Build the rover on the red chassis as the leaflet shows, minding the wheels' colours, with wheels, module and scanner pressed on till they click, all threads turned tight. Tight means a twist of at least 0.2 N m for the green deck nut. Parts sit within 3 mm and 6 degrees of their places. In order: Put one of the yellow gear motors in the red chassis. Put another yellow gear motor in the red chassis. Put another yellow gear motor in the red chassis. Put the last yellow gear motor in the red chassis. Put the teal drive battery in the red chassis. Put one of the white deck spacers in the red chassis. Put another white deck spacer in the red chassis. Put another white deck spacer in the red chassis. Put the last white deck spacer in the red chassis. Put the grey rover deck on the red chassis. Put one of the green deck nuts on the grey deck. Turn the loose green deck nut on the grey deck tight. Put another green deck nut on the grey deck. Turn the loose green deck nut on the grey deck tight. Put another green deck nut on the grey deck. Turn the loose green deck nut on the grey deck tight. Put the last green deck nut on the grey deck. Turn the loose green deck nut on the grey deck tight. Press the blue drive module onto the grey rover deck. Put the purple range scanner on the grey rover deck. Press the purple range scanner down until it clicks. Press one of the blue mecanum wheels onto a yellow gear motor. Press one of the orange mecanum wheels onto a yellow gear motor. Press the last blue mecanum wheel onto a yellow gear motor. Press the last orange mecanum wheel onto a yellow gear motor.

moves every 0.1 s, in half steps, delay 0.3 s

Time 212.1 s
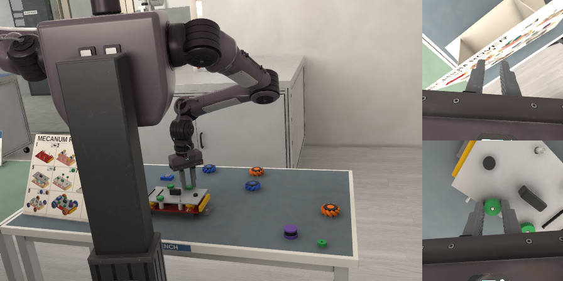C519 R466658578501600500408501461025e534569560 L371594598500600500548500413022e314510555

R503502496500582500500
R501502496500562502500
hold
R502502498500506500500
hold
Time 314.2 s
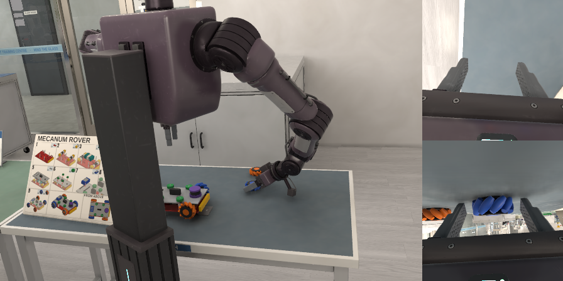C519 R523672601437557553436500423081e557582505 L447640654500600500480500402071e390531627

R500498498500500500460
R498498498500500500460
hold
R501498496500500500460
R501498496500500500490
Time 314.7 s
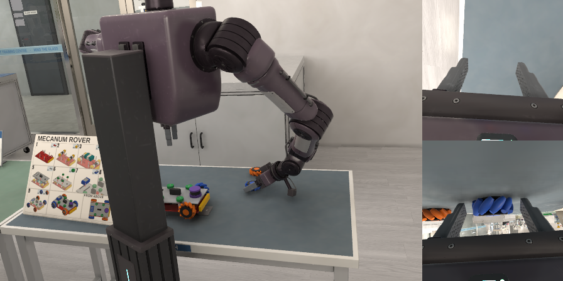C519 R523672601437557553436500423075e557582505 L447640654500600500480499402071e390531627

R501492496498500498490 L507500495500498498500
R506460487491500491490 L541510484500488486500
R514426474485500482500 L579518473498476473500
R527432441483498479500 L598522470497470469500
R539454413483498479500 L601522471499470467500
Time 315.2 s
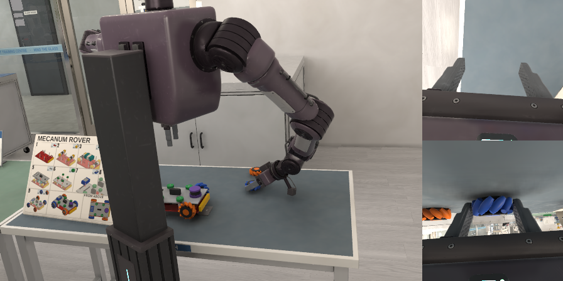C519 R523670600438559552436500423059e558582504 L449640654502600500482500402080e390531627

R545468402485500482500e541456431 L601522471501470466500
R547472400486500484500 L601522473503468466500
R545474400486498484500 L601522475505468466500
R545474400484498483500 L601520475507468467500e544532515
R547474400484500483500 L599520474511468465500e554534516
